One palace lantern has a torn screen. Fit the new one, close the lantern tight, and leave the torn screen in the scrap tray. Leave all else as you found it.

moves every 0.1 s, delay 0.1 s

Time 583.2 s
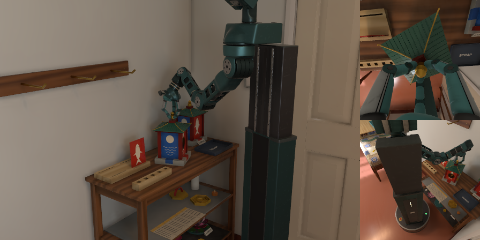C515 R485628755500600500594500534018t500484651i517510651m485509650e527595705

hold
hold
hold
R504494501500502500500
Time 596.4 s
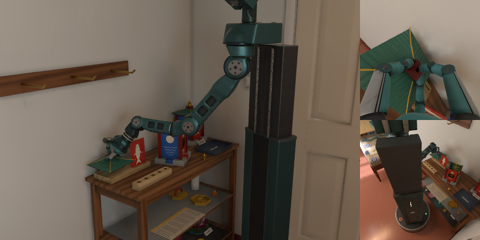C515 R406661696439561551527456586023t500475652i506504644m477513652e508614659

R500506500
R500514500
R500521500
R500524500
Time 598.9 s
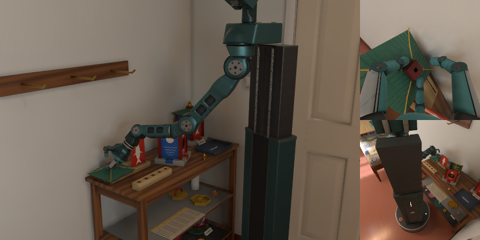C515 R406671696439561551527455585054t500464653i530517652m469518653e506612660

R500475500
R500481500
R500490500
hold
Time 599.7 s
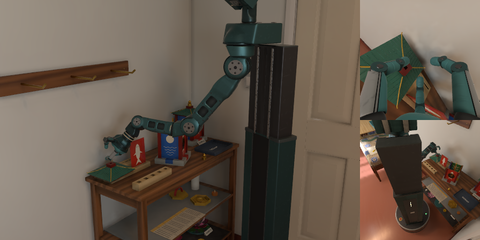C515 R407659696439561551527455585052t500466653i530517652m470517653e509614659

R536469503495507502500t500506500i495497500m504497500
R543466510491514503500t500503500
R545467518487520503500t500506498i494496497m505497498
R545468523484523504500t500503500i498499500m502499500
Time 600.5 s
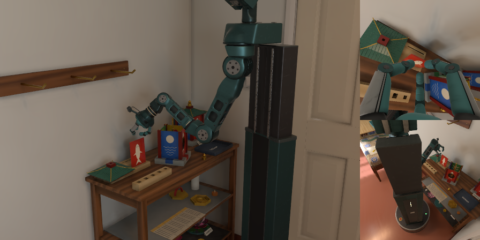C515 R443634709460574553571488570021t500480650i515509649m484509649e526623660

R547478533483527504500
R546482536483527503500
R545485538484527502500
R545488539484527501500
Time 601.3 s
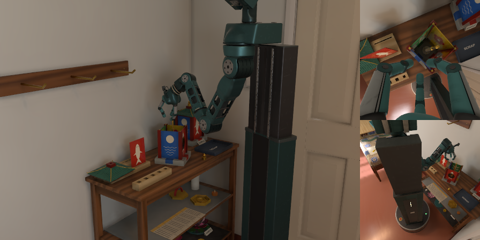C515 R484623739488594530599514497034t500475652i522513653m478513653e532618679

R542499540480524499500
R533509531483519498500
R523520521487513498500
R511524509493506499500
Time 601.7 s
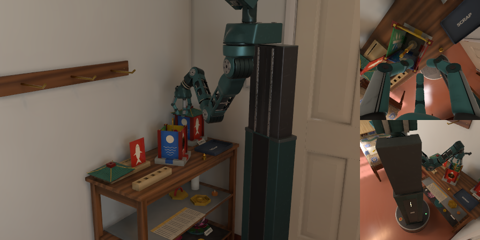C515 R501625753495600505593506463034t500475652i522513653m478513653e536610694

R503519502
R499511499
R499504500501500500500
R500501500
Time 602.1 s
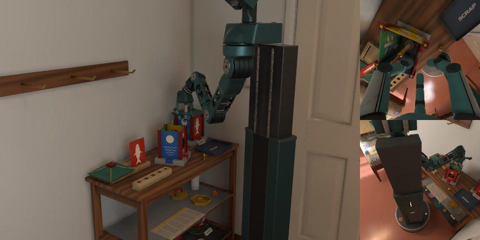C515 R502631754496600502592505460034t500475652i522513653m478513653e538611694

hold
R500501500t500503500i497498500m503498500
R500508500t500502499i496498498m504498498
R501517499t500507498i490494496m510494496
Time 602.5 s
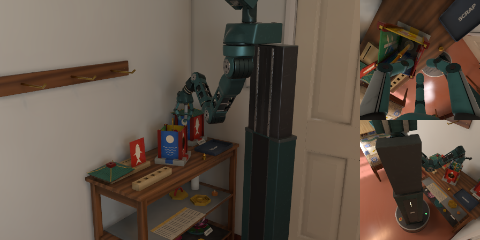C515 R502632755496600502591505460032t500476652i521512653m479512653e539611694

R501525499t500501500i498499499m502499499
R501529500t500505499i493496498m506496498
R501527500t500499501i503502502m497502502
R500520500t500503499i497498499m503498499
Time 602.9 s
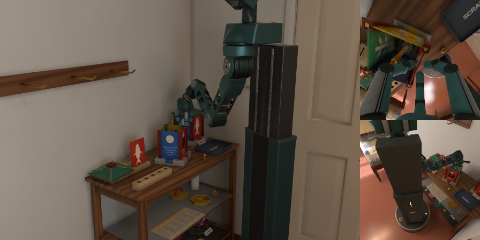C515 R503643754496600502591505460019t500480651i515508650m485509650e540614690

R500511500t500498501i504502502m496502502
hold
R500500500500501500500
hold
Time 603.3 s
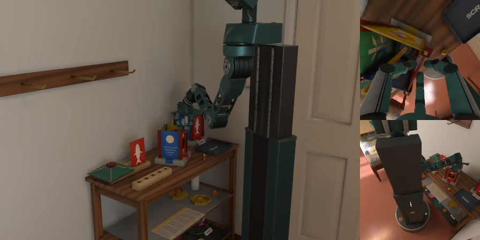C515 R503647755496600502591505460024t500479652i517510652m483510652e541615688

hold
Rt500502500i498499500m502499500
Rt500504500i496498500m504498500
Rt500504500
Rt500504500i496498500m504498500
Rt500504500i496498500m504498500
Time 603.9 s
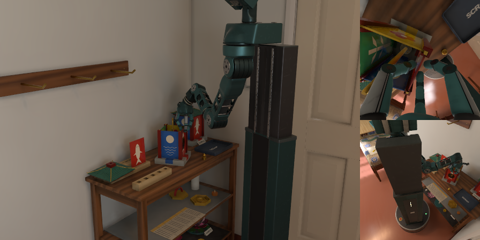C515 R503647754496600502591505459019t500482652i515509652m485509652e540615688

Rt500504500i496498500m504498500
Rt500504500i496498500m504498500
Rt500504500i496497500m504498500
Rt500499500i496497500m505497500
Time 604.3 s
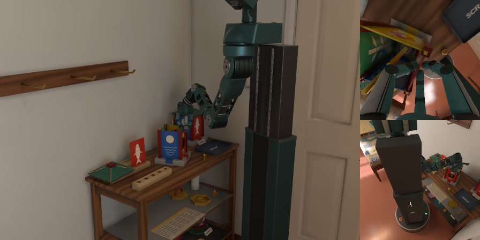C515 R503647754496600502591505459010t500486652i511506652m488507653e540615688

Rt500499500i495497500
Ri495497500m506497500
Rt500504499i497498498m504498498
Rt500510496i490494493m511494493
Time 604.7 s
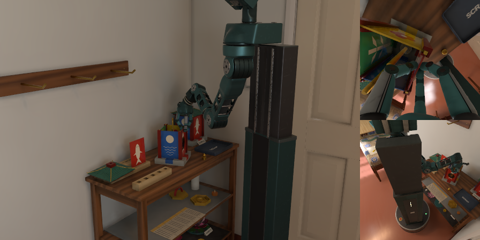C515 R503647754496600502591505459005t500485653i507504653m492505653e540615688

Rt500516492i484491487m518490486
R500499500t500516491i482489486m520488485
R500494500t500516491
R500487500i482490487
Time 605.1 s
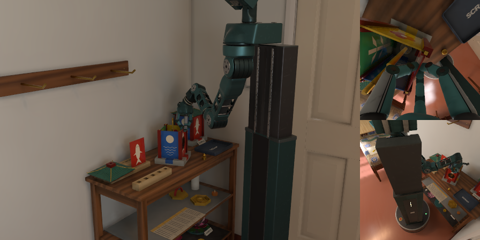C515 R503647754496600502591504459000t500488652i505503651m493504652e540615688

R500476500
R500466500
R500459500
R500455500
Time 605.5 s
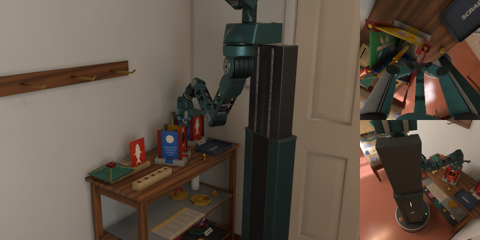C515 R503638755496600502591505459000t500488652i505503651m493504652e539613691

R500454500
R500455500
R500457500
R500460500
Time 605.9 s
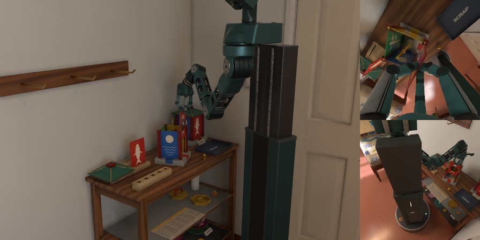C515 R503618755496600502591505459000t500488652i505503651m493504652e537606699

R500469500
R500480499
R500491499
hold
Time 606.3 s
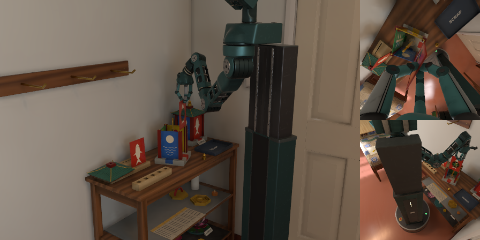C515 R503605755496600502591505459000t500488652i505503651m494504652e535598705

hold
hold
hold
R501500501500499500500
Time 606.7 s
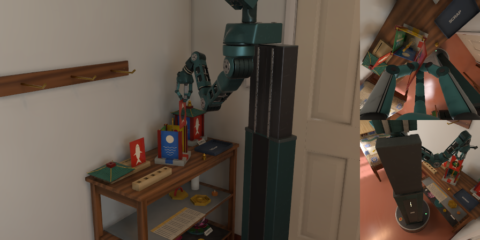C515 R503605754496600502591505459000t500488652i505503651m494504652e535598706

R504499504502497499500
R508499509504494497500
R518504519509488493500
R527510528513482490500
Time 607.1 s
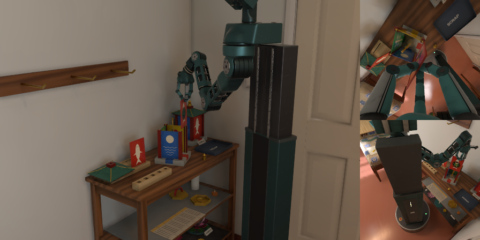C515 R504604756498600505593504463000t500488652i505503651m494504652e535597706

R533514533516478489500
R535516535516477488500
R534519535515476486500
R533523534513475484500
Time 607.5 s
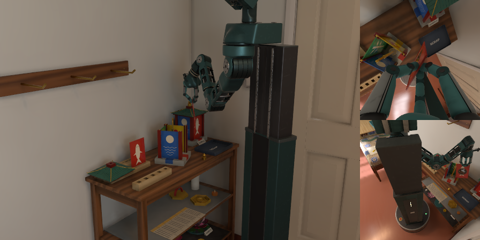C515 R518610770509596526599493492000t500488652i505503651m494504652e541599707

R532528532510475482500
R531532530506475480500
R529535528502476479500
R527536526500477478500
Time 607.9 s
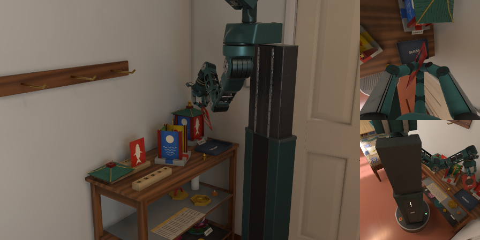C515 R532621784520588544591467525000t500488652i505503651m494504652e546599707

R525537523499478478500
R522534520499481479500
R515526514500486485500
R508516509500491491500
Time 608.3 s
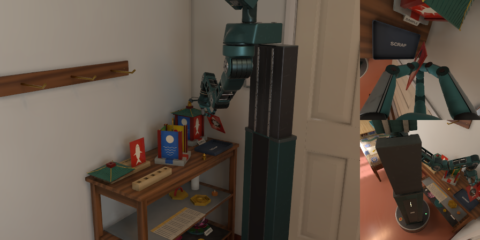C515 R544637794532581550565443551000t500488652i505503651m494504652e546595710

R503508504
hold
hold
hold
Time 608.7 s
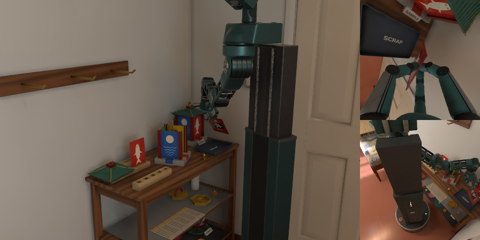C515 R546641797534578553556438556000t500488652i505503651m494504652e546594711

hold
R500502500
R500509500e500510499
R500517499e500520499
R500523499e500525499
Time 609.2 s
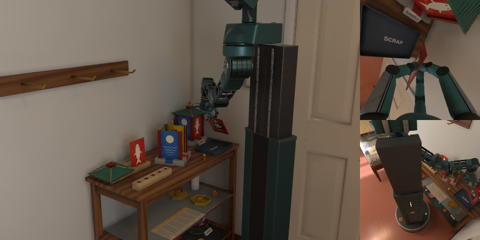C515 R546643797534578553556438556000t500488652i505503651m494504652e546595711

R500523500e500523499
R500522500e500522500
R500515500e500518500
R500506500
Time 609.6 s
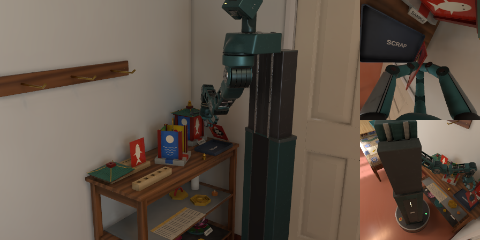C515 R546653796534578553556438556000t500488652i505503651m494504652e546606711

hold
hold
hold
R500502500
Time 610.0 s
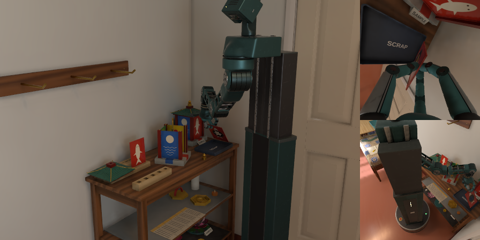C515 R546654796534578553556438556000t500488652i505503651m494504652e546608711

R500507499501499500500
R500513499
R500517498
R498519497
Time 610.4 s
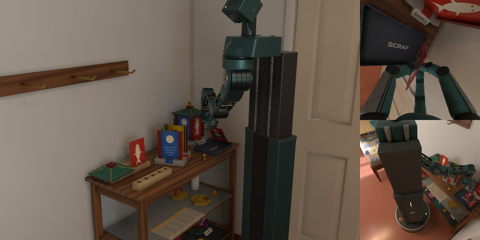C515 R546657796533578554555438555000t500488652i505503651m494504652e546609710

R494520494
R490520490
R488522488
R489523489
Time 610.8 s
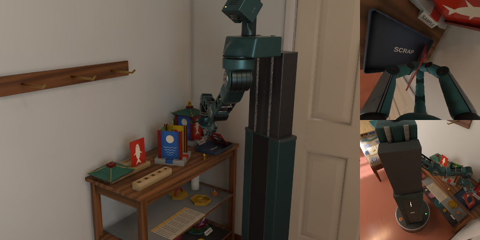C515 R544665794533577554555438556000t500488652i505503651m493504652e545612708

R490523491
R492523493t500518490
R493523495t500519490
R494521496t500520489m519489487
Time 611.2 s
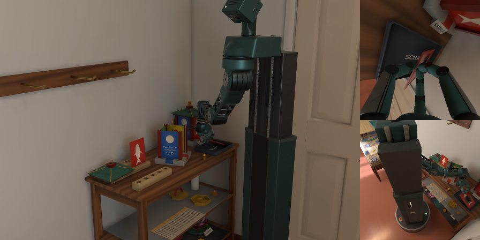C515 R539675790534577554555437555002t500484654i504502651m493504652e543616704

R495518497
R496515497
R497509499
hold
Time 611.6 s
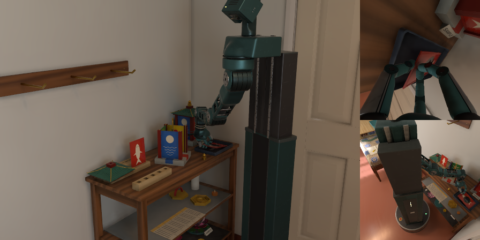C515 R537682789535576554554436555004t500481655i504502650m493504651e542616704

R499501500
hold
Ri484491488
R501500501t500513492i495497495m508495494
R503498503498499503500t500493496i516509501m487507500
R504497504497499503500t500480497i530517502m473516501
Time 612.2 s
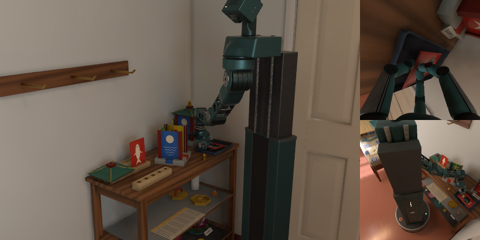C515 R537683789534577554554436555006t500480655i504503650m493504651e542616704

R505497505t500477499i530517503m470517502
R504496505499500502500t500482500
R503496504499500502500t500493500m490506500
R504498504t500498500m498501500
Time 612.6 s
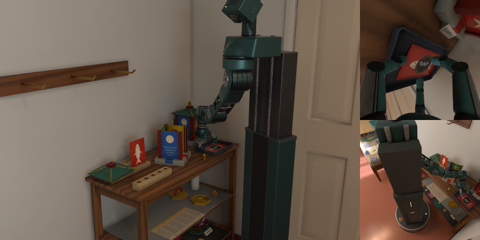C515 R539682791532579553556440557064t500458652i533519653m465520652e543613707

R504498504499500501500t500501500
R504498504498500501500
R503499503
R500498500
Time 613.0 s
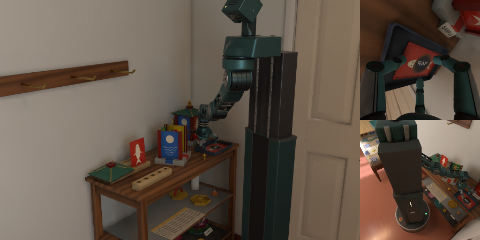C515 R541681792531580551557442558066t500458652i535520653m464521652e544609710

R498498496
R497499496
hold
hold
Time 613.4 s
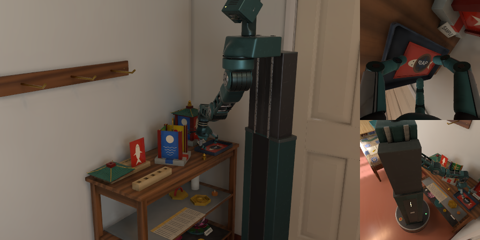C515 R540681791531581551557442558066t500459652i535520653m464521652e544610709

hold
R506494503t500505500i495497500m505497500
R511488505t500511500i490494500m509495500
R514483504503499498500t500512500i489494500m510494500
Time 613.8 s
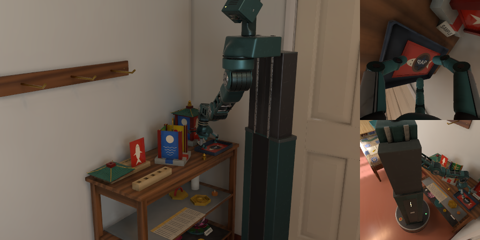C515 R541679792531581551557442558061t500461652i533519653m466519652e544610709

R516481499506498496500i494496500m507496500
R518477488507496492500t500504499i494496498m506496498
R519472479507494488500t500501500i498499500m501499500
R520468471509493484500t500502500i497498499m502499500
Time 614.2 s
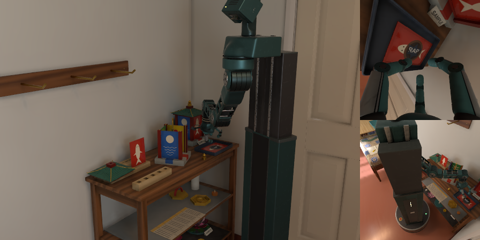C515 R549670790534574558549433556040t500471652i524514652m476514652e547618703

R522465467512492482500t500507498i491495497m509495497
R524462464514490481500t500500501i499500500m500500501
R525461462515490480500t500505499i493496498m507496498
R524460461516488479500t500498501i504502502m497502502
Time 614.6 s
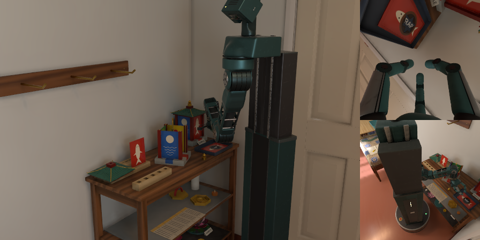C515 R558654776541552575522415548031t500475652i519511651m479512651e549632684

R520460460516485478500
R512463460514482477500t500498501
R501468463510479476500
R490474467506477475500
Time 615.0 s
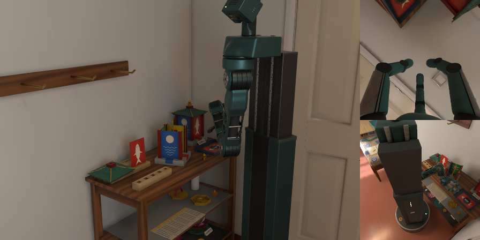C515 R564637760533524591485406530035t500474652i522513652m478513652e552642661

R481480472503475475500
R473487476500474477500
R466492480497474478500
R459496484495474479500
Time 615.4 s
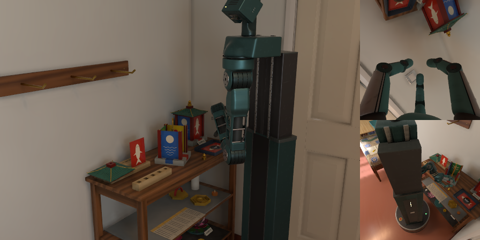C515 R554629748503515599445418515036t500474652i522513652m477513652e556644643

R454500487494474479500
R451503489493473480500
R449504490491473481500
R449504490491473481500
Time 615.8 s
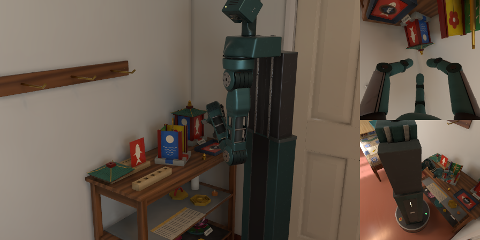C515 R533630743472529592421439495036t500474652i522513652m477513652e556644642

R449504490491473481500
R448505490490473480500
R448505491490473480500
R448504491490473480500
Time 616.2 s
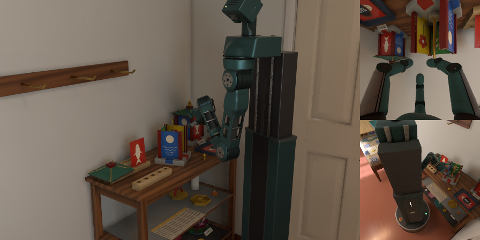C515 R511632738452552570413461470036t500474652i522513652m477513652e549643653

R448504491490473481500
R447504491491473481500
R447504490491473481500
R447504490490474480500
